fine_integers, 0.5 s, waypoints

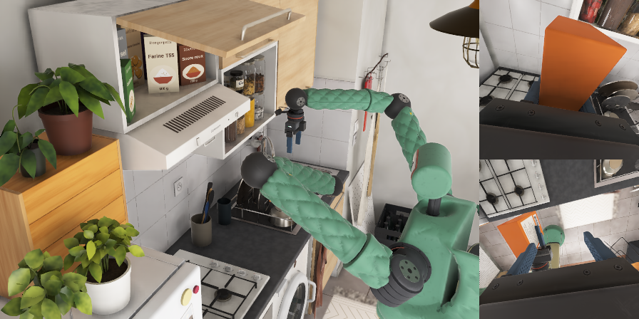R 699 -178 673, 0 0 -100, 17 -98 0, 92. L 676 -70 528, 95 17 -25, 18 -98 -1, 50. Camera -253 1513 1524, 53 -73 -43, -81 -59 0
69926,-17803,67307,-31266,-2747,36,9200,67553,-7030,52792,-23923,-2090,-18452,5026

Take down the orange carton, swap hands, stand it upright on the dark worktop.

68353,-10154,66750,-31301,-2745,-57,9200,67528,-6867,52946,-23892,-2089,-18482,4741
